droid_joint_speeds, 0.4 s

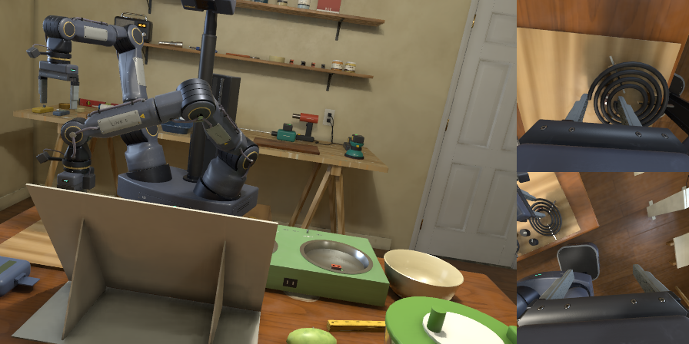R joints 1 -9 0 99 -20 90 -1, 322 -319 311, 0 0 -100, 1 -100 0, 110. L joints -16 63 30 75 -47 68 -13, 498 -70 56, 0 1 -100, -96 -29 0, 53. Torso joints 432. Base. Camera 1312 705 502, -92 -31 -25, -35 93 14

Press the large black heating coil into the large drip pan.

[0.00, 0.00, 0.00, 0.00, 0.00, 0.00, 0.00, 0.00, 0.09, -0.40, 0.10, 0.10, 0.17, 0.26, -0.15, 0.61, 0.000, 0.000, 0.000, 0.000]
